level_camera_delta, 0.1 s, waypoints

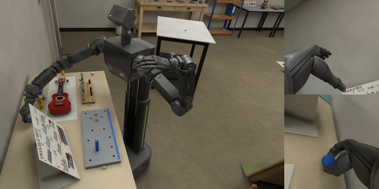R -653 971 976, 0 100 0, -25 0 -97, 29, tips 12 18 105, 22 59 105, 6 60 105, -8 34 51, -17 33 47. L 37 412 777, -85 53 3, 49 75 45, 81, tips 13 10 103, 18 -89 104, 3 -90 105, -11 -90 102, -24 -88 86. Base. Camera 1844, 5 58 81, 100 -9 0

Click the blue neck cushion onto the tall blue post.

R525417499500500500485t505536485i497481494m498481492r500500498l500500498 L500500500500500499500
